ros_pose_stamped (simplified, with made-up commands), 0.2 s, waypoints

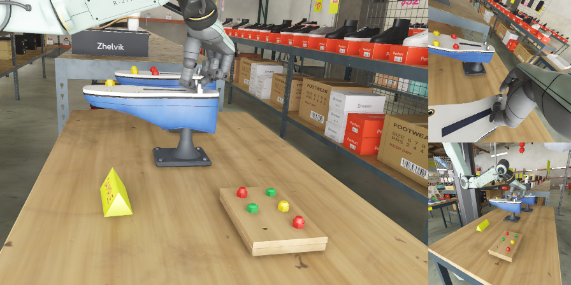R 209 538 160, -17 -5 -98, -38 92 2, 18, tips 22 29 130, 23 78 131, 8 52 84, -13 50 73. Base. Camera 932 64 297, -77 56 -29, 57 82 6
pose: {position: {x: 0.2091, y: 0.5381, z: 0.1602}, orientation: {x: 0.194, y: -0.977, z: 0.006, w: 0.089}}
gripper: {position: 0.0177}
thumb: {thumb_x: 0.0223, thumb_y: 0.0287, thumb_z: 0.1299}
index: {index_x: 0.0234, index_y: 0.0785, index_z: 0.1305}
middle: {middle_x: 0.0080, middle_y: 0.0525, middle_z: 0.0836}
ring: {ring_x: -0.0135, ring_y: 0.0501, ring_z: 0.0728}
base: {forward: 0.0000, left: 0.0000, turn_left: 0.000}

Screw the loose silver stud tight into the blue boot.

pose: {position: {x: 0.2102, y: 0.5378, z: 0.1601}, orientation: {x: 0.194, y: -0.977, z: 0.004, w: 0.087}}
gripper: {position: 0.0132}
thumb: {thumb_x: 0.0222, thumb_y: 0.0336, thumb_z: 0.1287}
index: {index_x: 0.0236, index_y: 0.0782, index_z: 0.1309}
middle: {middle_x: 0.0080, middle_y: 0.0525, middle_z: 0.0884}
ring: {ring_x: -0.0135, ring_y: 0.0490, ring_z: 0.0783}
base: {forward: 0.0001, left: 0.0000, turn_left: -0.001}
